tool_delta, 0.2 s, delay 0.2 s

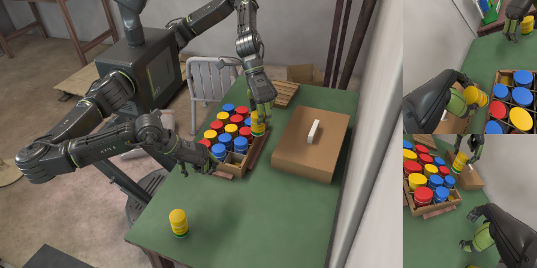R -85 700 658, 0 100 0, 99 0 15, 56, tips 15 12 125, 24 82 126, 6 82 126, -10 40 66, -21 40 59. L 116 654 839, 0 100 0, -32 0 95, 40, tips 15 -18 124, 24 -73 125, 6 -74 125, -10 -42 56, -22 -42 51. Base. Camera 821, -7 65 76, 99 10 0

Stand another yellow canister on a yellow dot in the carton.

R422447504500500506501t500499500i500500500r500500499l500500500 L578469495501501500485t501482497i499509498m500507498r500500501l500500500
